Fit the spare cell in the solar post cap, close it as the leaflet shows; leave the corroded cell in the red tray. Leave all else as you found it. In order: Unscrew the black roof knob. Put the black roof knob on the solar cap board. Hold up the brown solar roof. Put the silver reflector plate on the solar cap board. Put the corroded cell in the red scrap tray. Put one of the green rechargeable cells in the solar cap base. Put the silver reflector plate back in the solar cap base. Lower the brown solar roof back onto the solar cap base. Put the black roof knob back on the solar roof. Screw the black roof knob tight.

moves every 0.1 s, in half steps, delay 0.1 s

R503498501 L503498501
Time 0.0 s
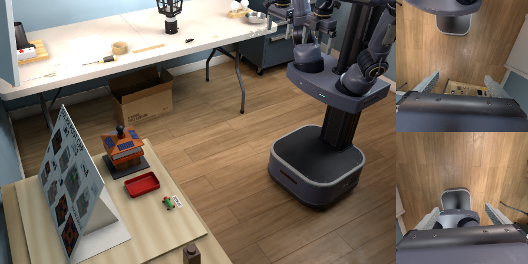C539 R591680653500600500442500582110e617626727 L616668590500600500558500418110e691626604

B502500500
B506501499
R500500500 L500500500 B512502499
B519502498
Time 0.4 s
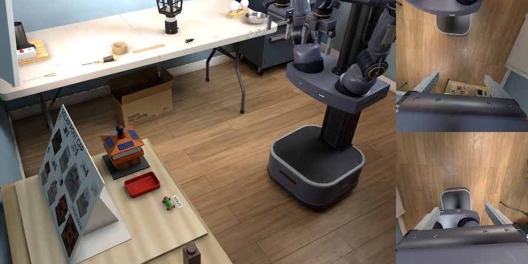C539 R589680651500600500442500582110e615626725 L614668588500600500557500418110e689626602

B525503498
B531504497
B536505496
B542505496
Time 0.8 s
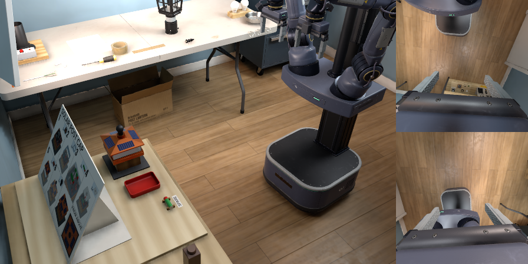C539 R581680645500600500443500582110e609626719 L605668581500600500557500418110e682626596

B547505496
B552506495
B555507494
B559507494
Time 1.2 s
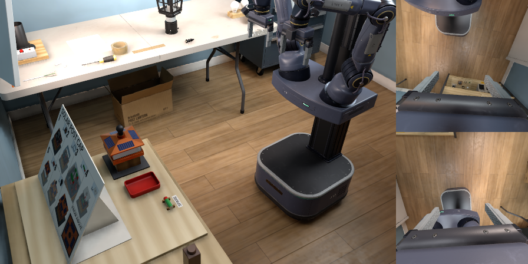C539 R564680632500600500444500583110e594626707 L588668568500600500556500417110e666626583

B564508494
B565508494
B568508493
B570508493
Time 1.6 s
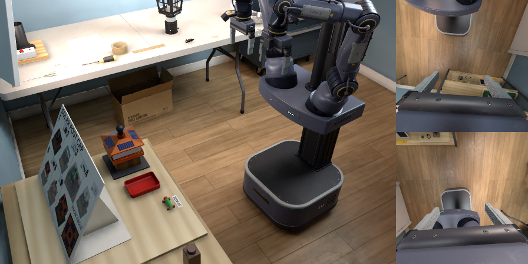C539 R542680615500600500446500584110e574626690 L565668551500600500554500416110e643626565

B572509493
B573509493
B574509493
B573509493
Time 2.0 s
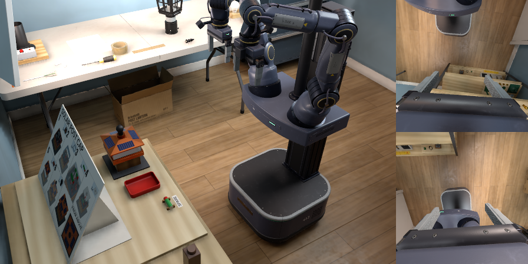C539 R517680597500600500448500585110e551626671 L538668532500600500552500415110e618626545

B572509493
B568508493
B568508493
B566508493
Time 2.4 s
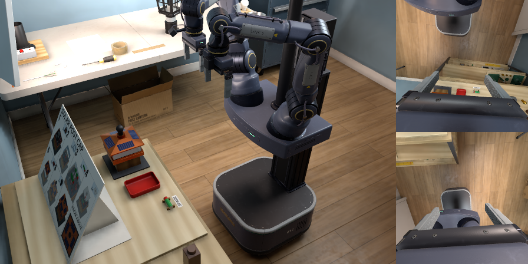C539 R489680578500600500450500586110e522626649 L509668513500600500550500414110e585626520

B562507494
B559507494
B555507495
B550506495
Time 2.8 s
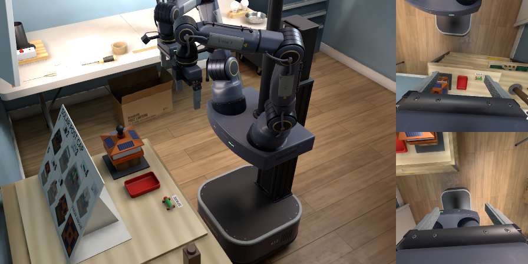C539 R470680565500600500451500587110e506626637 L489668500500600500549500413110e568626508

B546505496
B540505496
B536505496
B530504497
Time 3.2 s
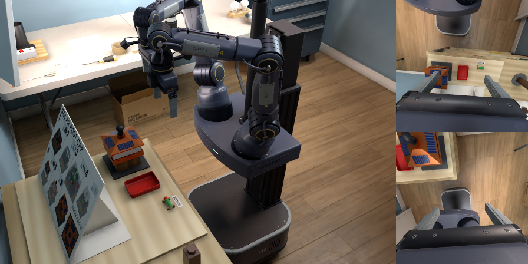C539 R454680555500600500452500588110e491626626 L472668489500600500548500412110e550626496

B524503498
B518502498
B511501499
hold
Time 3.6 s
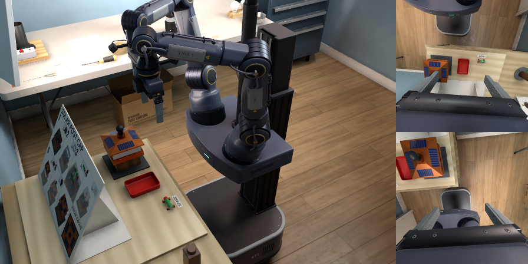C539 R446680550500600500453500588110e482626620 L463668484500600500547500412110e541626489

hold
hold
hold
hold
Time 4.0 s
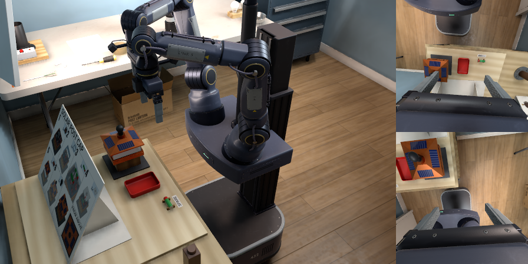C539 R446680550500600500453500588110e481626620 L463668484500600500547500412110e540626489

hold
hold
L495498497499516498493
L485498492499536496500
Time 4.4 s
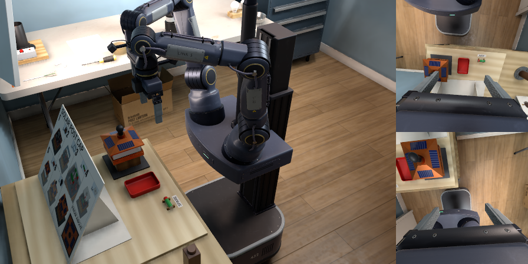C539 R446680550500600500453500588110e481626619 L463668484500600500546500411110e539626489

L472498486497560492500
L462496481497580491500
L457496479497590491500
L456496477495594491493
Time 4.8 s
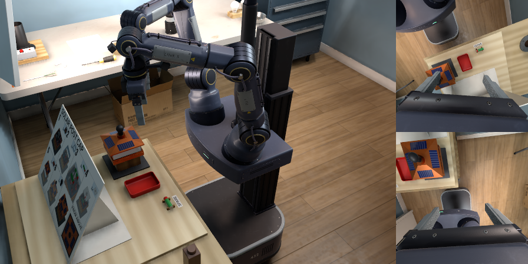C539 R446680550500600500453500588110e481626620 L455667479506600496489497401103e526629488

L456496475494598489500
L454494475496598489493
L452494476496598489500
L451496474495598491493
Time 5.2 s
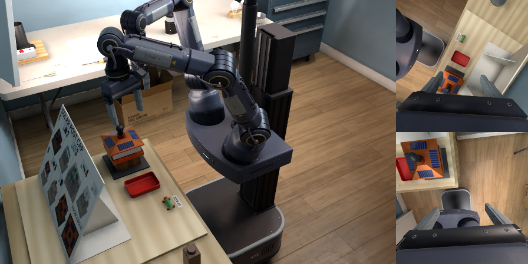C539 R446680550500600500453500588110e481626620 L445666475509599489431498428089e516633487

L451496474492600496500
L449496475488600502493
L447494475487598504500
L446494476489598504493
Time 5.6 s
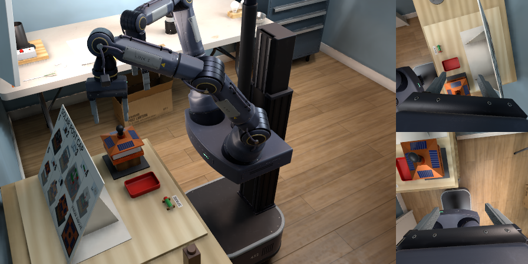C539 R446680550500600500453500588110e481626620 L434666469499598479400497495075e507638487

L444494479489598506500
L447494480487598506493
L452494482489592506500
L454494484489584504493
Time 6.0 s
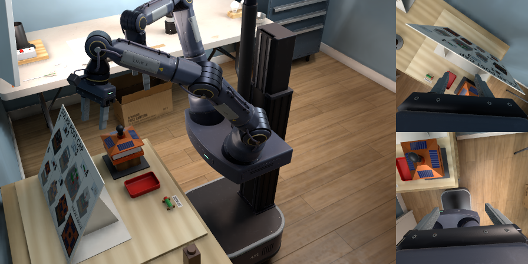C539 R446680550500600500453500588110e481626620 L422665464479595479422497563061e505640485

L464496487491566503500
L478498492495544504493
L491496497499522503500
L498496501498508501493
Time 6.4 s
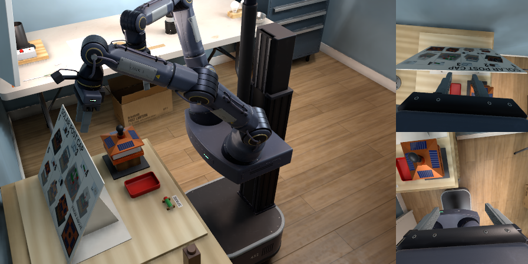C539 R446680550500600500453500588110e481626620 L415664461469594485456500590047e502643482

hold
hold
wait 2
L504498501
L505498503
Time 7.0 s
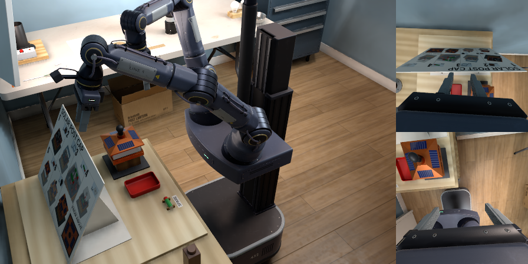C539 R446680550500600500453500588110e481626620 L414664461469594485457501591040e502644482

hold
hold
hold
R506498511 L510504518501506497500
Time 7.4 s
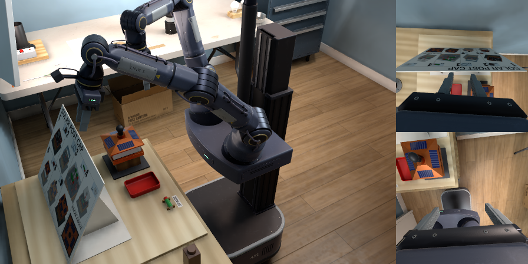C539 R446680550500600500453500588110e481626620 L415664462469594485457500590040e502643482

R510500522 L517508539504516492500
R513498532 L526514565504526488500
R513498538 L531524587506536485500
R511498534 L535536592504540482500
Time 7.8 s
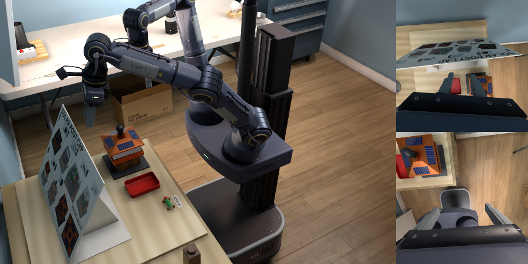C539 R447680555500600500453500588110e484626623 L419667472474596492472501596040e505641482

R510500522 L535548592504542480500
R506500511 L533564586501544478500e497514478
L531570574499542479500e482534460
L530572566500540481500e471544459
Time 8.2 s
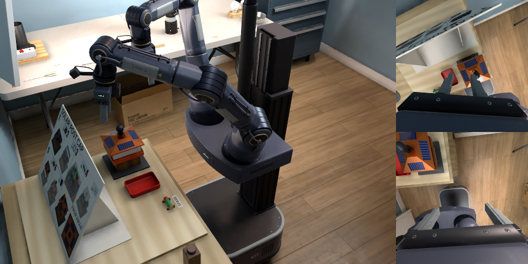C539 R449680559500600500453500588110e487626627 L426679492488599499504501600040e508641480

L527566561499538484500e465548465
L520550546500528487500e469542477
L515534531501518491500e474532485
L510516516501510496500e485518492
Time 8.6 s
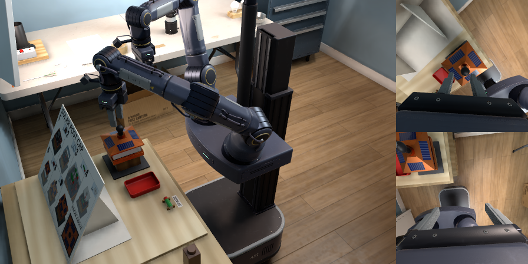C539 R449680559500600500453500588110e487626627 L430693504499600500529500596040e500651472

hold
hold
hold
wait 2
R503498501
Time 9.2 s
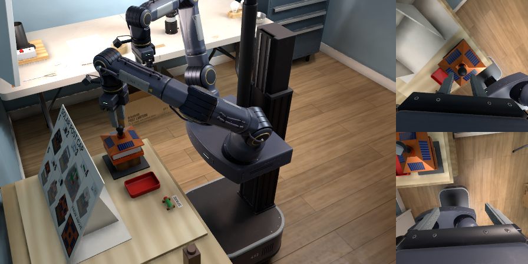C539 R449680559500600500453500588110e487626627 L431693504500600500531500595040e500652471

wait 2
R503498501 L503518501
L501536502
L501542502
L503536501
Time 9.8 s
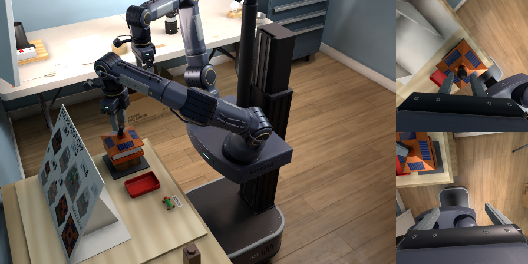C539 R449680559500600500453500588110e487626627 L431700504500600500531500595040e500654470

L503524501
L502512499500500500493
L502504499
L503502501
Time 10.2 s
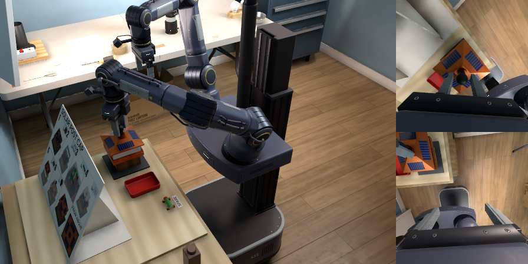C539 R449680559500600500453500588110e487626627 L431703504500600500531500595040e500654469

L503500501500500500493
L500498500500500500493
L500498500500500500493
hold
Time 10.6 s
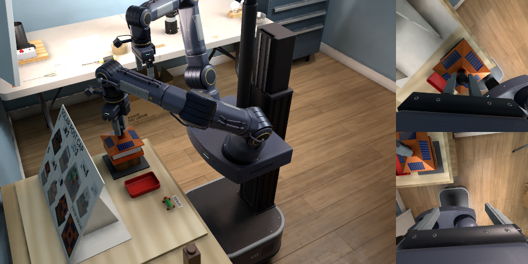C539 R449680559500600500453500588110e487626627 L431704504500600500531499595026e500655469

L503498501498500501493
hold
L503498501500500500493
L503498501500500500504
hold
L503498501500492500500
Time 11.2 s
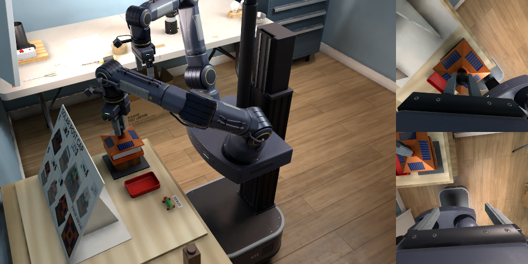C539 R449680559500600500453500588110e487626627 L431704504500600500531500595025e500654469

L503498501500454500500
L503498501500414500500
L502498499500396500500e506486513
L502498499500392500500
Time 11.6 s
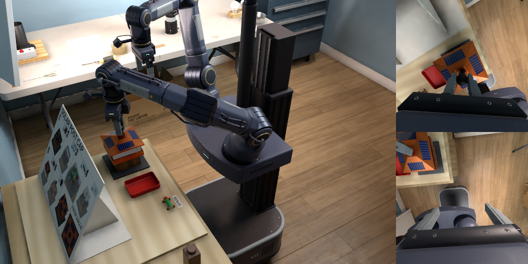C539 R449680559500600500453500588110e487626627 L431704504500600500497500600025e501652470

L502498499500392500500
L502498499500390500500
L502498499498394501500
L502498499498392501500e504486513
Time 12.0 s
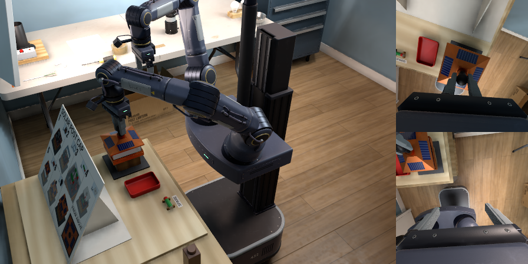C539 R449680559500600500453500588110e487626627 L431704505500600500426500567025e503648474

L502498499500390500500
L502498499500392500500
L504498499500390500500
L504498499500394500500
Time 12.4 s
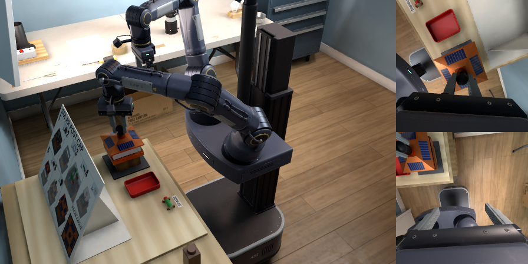C539 R449680559500600500453500588110e487626627 L431704505500600500400500490025e504645477

L504498499500392500500
L504498499500392500500
L504498499499392498500
L504498499499392498500e501492516
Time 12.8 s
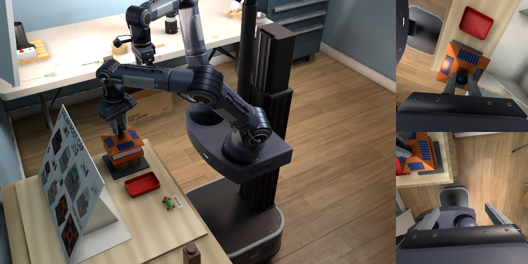C539 R449680559500600500453500588110e487626627 L430704505499600500439500421025e506641481

L504498501500392500500
L504498501500392500500
L504498501500394500500
L504498501500392500500
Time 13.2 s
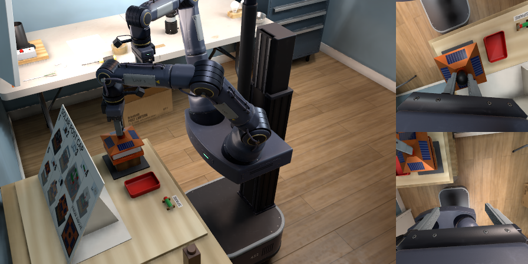C539 R449680559500600500453500588110e487626627 L430704504500600500526500403025e507638487

L504498501500390500500
L504498501500392500500
L504498501500392500500
L504498501500392500500e501494515
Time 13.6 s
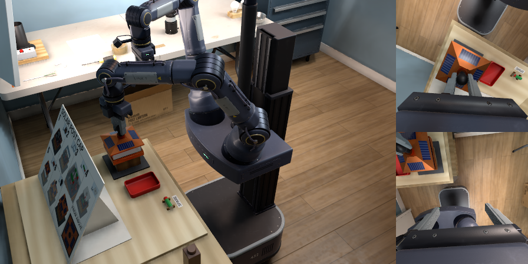C539 R449680559500600500453500588110e487626627 L430704504500600500583500445025e507636490

L503498501500392500500
L503498501500392500500
L503498501500392500500
L503498501500392500500
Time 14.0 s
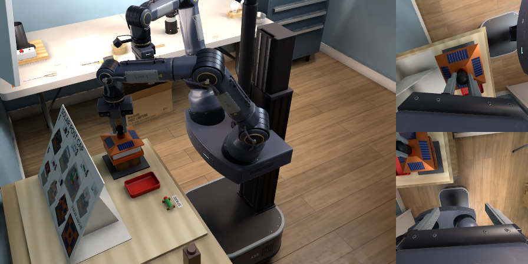C539 R449680559500600500453500588110e487626627 L431704504500600500594500533025e508634496

L503498501500394500500
L503498501500396500500
L503498501500418500500
L503498501500446500500
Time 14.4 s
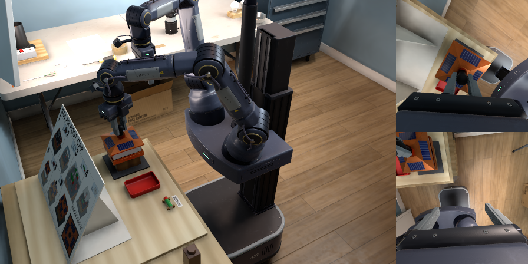C539 R449680559500600500453500588110e487626627 L431703504500600500551500586025e508633500

L503498501500460500500
L503500501500462500500e498498524
L503500501500462500500e496496558
L502498499500470500510e496498565
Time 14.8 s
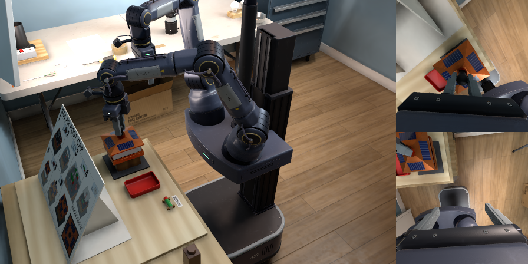C539 R449680559500600500453500588110e487626627 L431703504500600500517500599025e508633504

L502498499500486500509
hold
hold
hold
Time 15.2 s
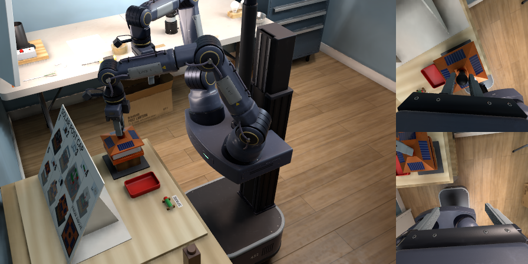C539 R449680559500600500453500588110e487626627 L431703504500600500503500600035e508632512

hold
L503498501500524500500
L503498501500566500500
L502500499500596500500
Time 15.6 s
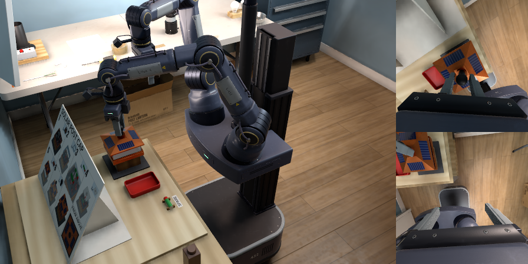C539 R449680559500600500453500588110e487626627 L431703505500600500527500596034e508632510

L502500499500606500500
L502498499501608502500
L502498499501608502500
L502498499500608500500
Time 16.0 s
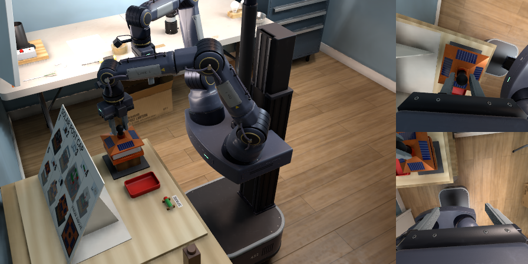C539 R449680559500600500453500588110e487626627 L431703505500600500583500555034e508633506

L503498501500608500500
L503498501500608500500
L504500499500608500500
L502500499500608500500
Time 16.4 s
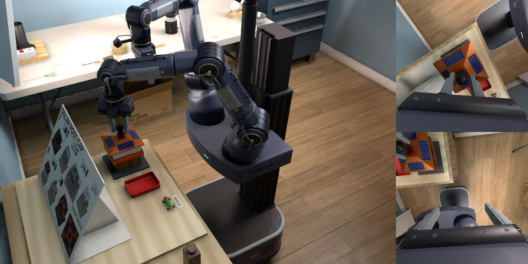C539 R449680559500600500453500588110e487626627 L431703504500600500595500468034e508634499

L502498499500610500500
L502498499500608500500
L503498501500608500500
L503500501500606500500
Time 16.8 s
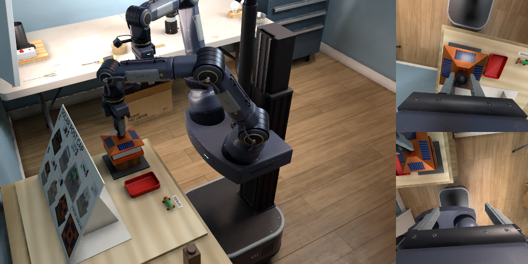C539 R449680559500600500453500588110e487626627 L431703504500600500541500409034e508635494

L502500499500608500500
L502500499500608500500
L503498501500606500500
L503498501500610500500
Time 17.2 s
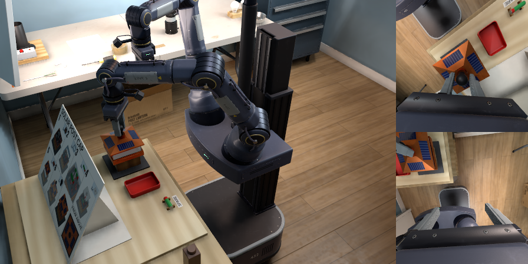C539 R449680559500600500453500588110e487626627 L431703505500600500461500408034e507637490

L502498499500608500500
L502500499500606500500
L502500499500608500500
L503498501500610500500
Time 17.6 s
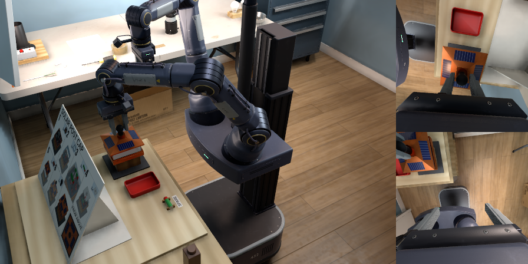C539 R449680559500600500453500588110e487626627 L431704504500600500410500456034e507639486

L503498501500606500500
L503500501501608502500
L502500499501608502500
L502498499500606500500
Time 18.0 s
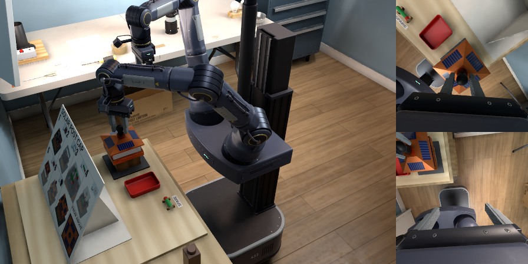C539 R449680559500600500453500588110e487626627 L431704504500600500411500545034e506642481

L502498499500606500500
L503498501500610500500
L503500501500608500500
L503498501500602500500
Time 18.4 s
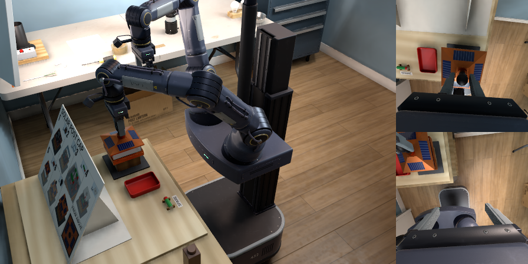C539 R449680559500600500453500588110e487626627 L431703505500600500461500592034e504644478

L502498499501590502500e493518479
L502500499501578502493e489524474
L502500499500556500500e485530473
L502498499500524500500e487524481
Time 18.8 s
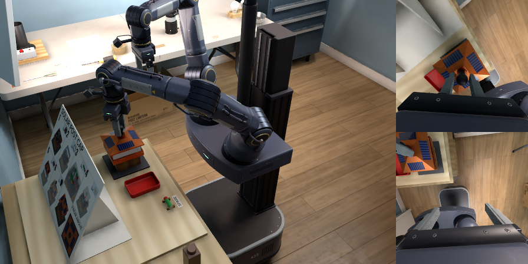C539 R449680559500600500453500588110e487626627 L431704504500600500525500597034e503648474

hold
L503498501500502500493
L503498501500500500493
hold
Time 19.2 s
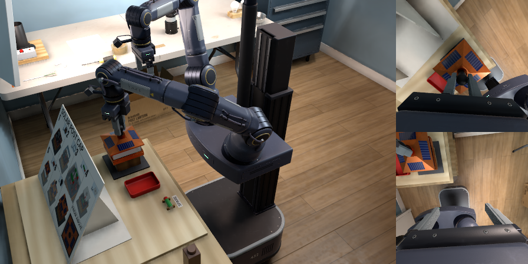C539 R449680559500600500453500588110e487626627 L431703504500600500531500595025e501651471

hold
L502498499500500500493
L502498499500500500504
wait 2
L503498501500454500500
L503498501500408500500
L503498501500392500500
L502498499500394500500
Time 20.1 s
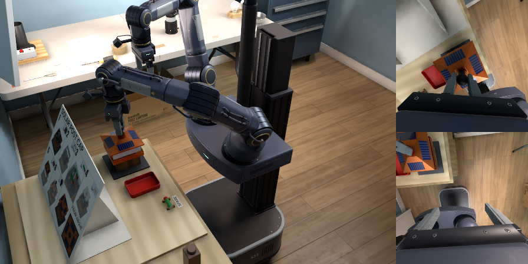C539 R449680559500600500453500588110e487626627 L431703505500600500487500599025e503648474

L502498499500394500500e504488513
L502498499500392500500
L502498499500390500500
L502498499500392500500
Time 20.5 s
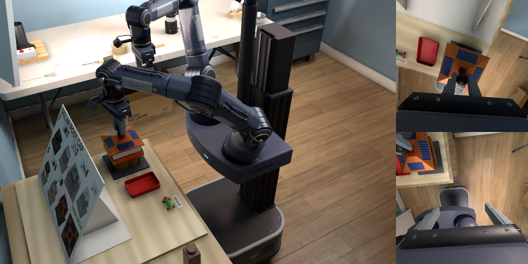C539 R449680559500600500453500588110e487626627 L431703505500600500425500567025e504646476

L502498499500392500500
L502498499500390500500
L504498499499392498500
L504498499499392498500
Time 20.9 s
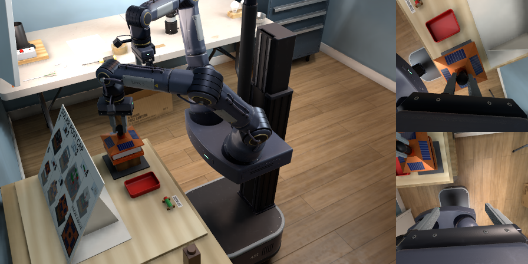C539 R449680559500600500453500588110e487626627 L430703505500600501400500491025e505642481

L504498499499392498500
L504498499499392498500
L504498499500390500500e501492515
L504498499500392500500
